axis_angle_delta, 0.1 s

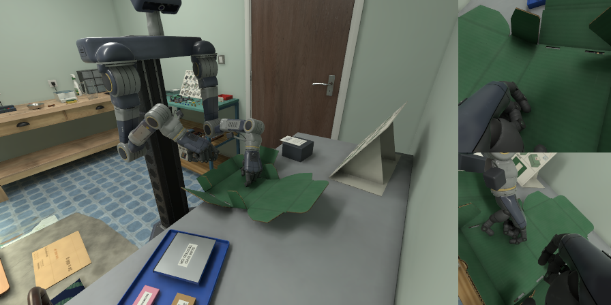R 342 -100 914, 1 15 -99, 88 47 8, 31, tips 16 15 107, 16 78 107, 6 44 74, -10 41 66, -21 39 60. L 425 39 782, -26 -7 -96, -71 69 14, 31, tips 16 -15 107, 16 -78 107, 6 -44 74, -10 -40 66, -22 -39 60. Base. Camera 883 -583 1305, -58 68 -44, 77 63 -5

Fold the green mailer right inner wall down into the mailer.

right position: -1.0 2.2 -0.8; rotation: 0.06 0.46 -0.88 8.0; gripper: 3.1; thumb: 0.1 0.0 0.0; index: 0.0 0.0 0.0; little: 0.0 0.0 0.0
left position: -0.2 0.1 -1.0; rotation: 0.53 0.84 -0.05 1.9; gripper: 3.7; thumb: 0.0 0.0 0.0; index: -0.3 -1.3 0.5; middle: 0.0 0.0 0.1; ring: 0.0 0.0 0.0; little: 0.0 0.0 0.0
base: 0.0 0.0 0.0
